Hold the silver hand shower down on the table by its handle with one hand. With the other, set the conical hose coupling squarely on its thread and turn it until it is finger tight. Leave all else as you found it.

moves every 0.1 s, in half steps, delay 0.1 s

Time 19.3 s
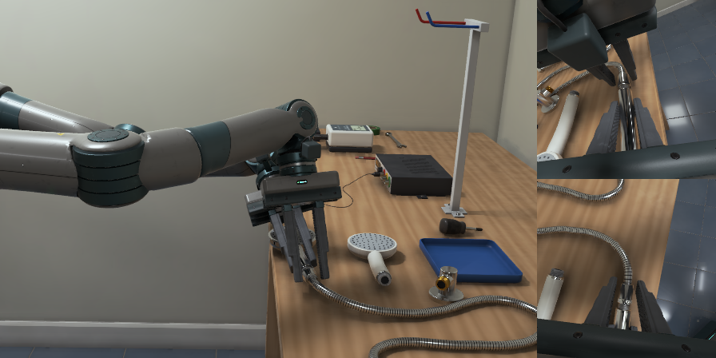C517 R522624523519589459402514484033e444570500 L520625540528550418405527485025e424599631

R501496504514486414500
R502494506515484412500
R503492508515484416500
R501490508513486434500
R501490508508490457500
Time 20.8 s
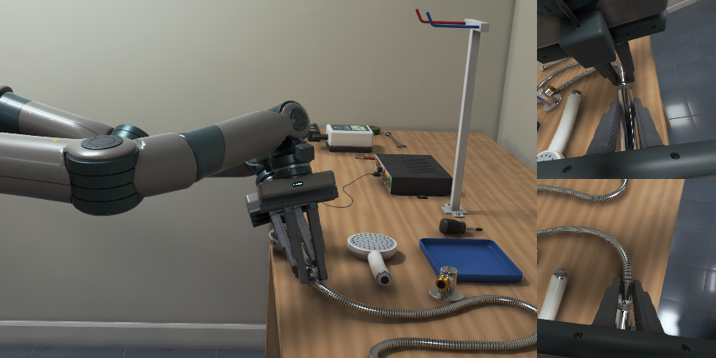C517 R523624523517590460402512484021e443571496 L521625540529550419405528483025e424600631

R491494503494508549500
R489492504496506536500
R489492504497504520512
R491492503500502500500
R492494503502498482500
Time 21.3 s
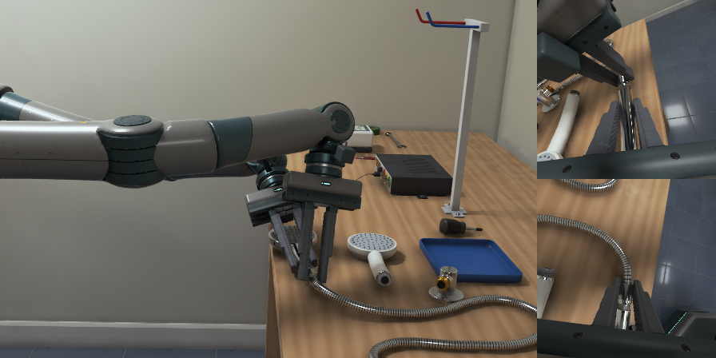C517 R522624523491589456402484489021e449569520 L520625540528550418405527485025e424600631

R494494502506494468500
R496496501507492455500
R498496501508490446500
R499498503510490439500
R501498504511488430500
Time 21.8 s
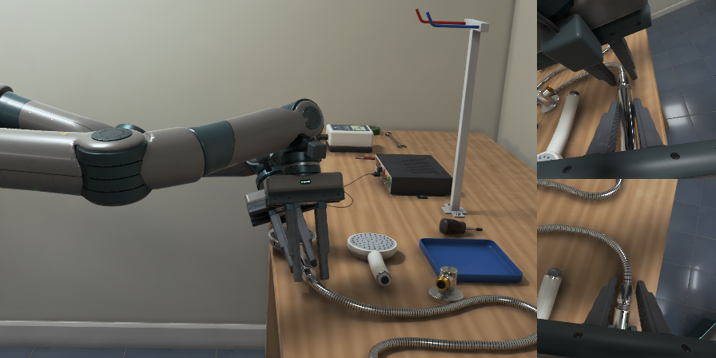C517 R522624523515590459402510485033e445570502 L520625540528551418405527485025e424599631

R501496504512488419500
R504494505513486412500
R502492506514484414500
R501492508514484425500
R499492509510488445500e458534441
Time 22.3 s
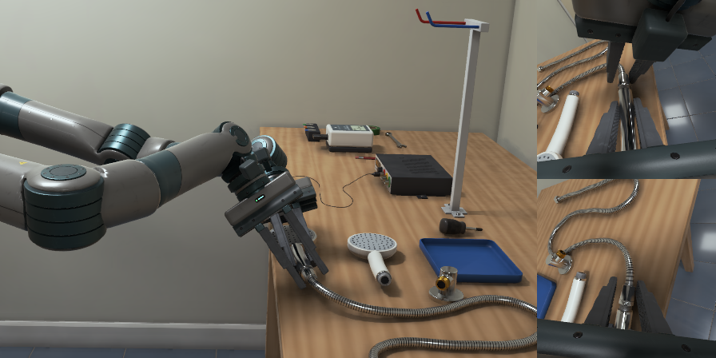C517 R524624523562571468422559480033e434577477 L520625540528551418405527485025e424599631

R500492506506494470467
R499494504499500504500
R501494504495506534500 L494498502
R501494502491510563500
R497496503489514582500
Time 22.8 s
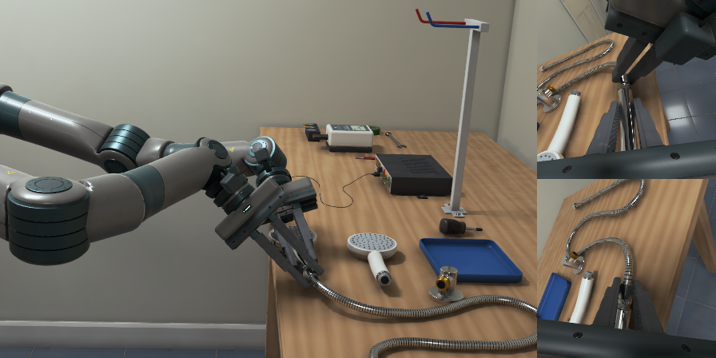C517 R524624524568567470427565479021e430580472 L521625540529549418405528483025e423600631

R492498503489514587500
R491498503491514582500
R491496503491514575500
R491496503493512568500
R491494503492510560500
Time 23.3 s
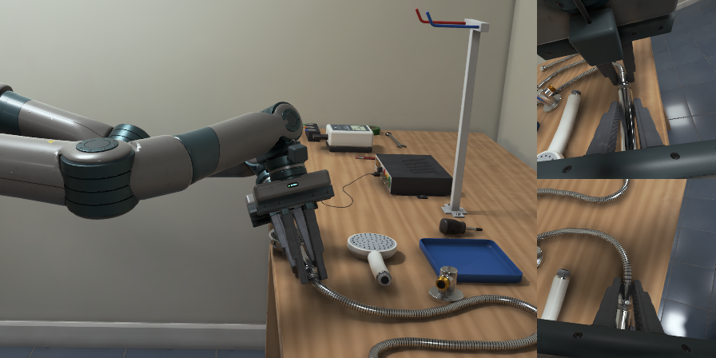C517 R523624523522589460403516484021e442572493 L521625540529550418405528484025e424599631

R491494503494510553500
R489494504494508543500
R487492505496506529500
R489494504498502511512
R491494503501498491500
